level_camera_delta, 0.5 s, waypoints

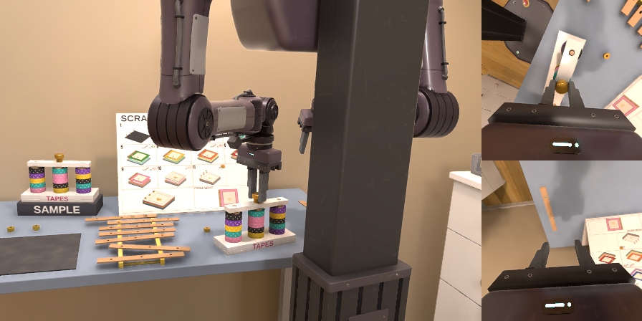R 214 264 1306, -10 91 41, -97 0 -24, 51. L 53 345 1102, 1 100 1, -66 0 75, 24. Base. Camera 472, 1 23 97, 100 -4 0

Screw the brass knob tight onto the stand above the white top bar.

R500500500 L499504500501559501490 B500500500
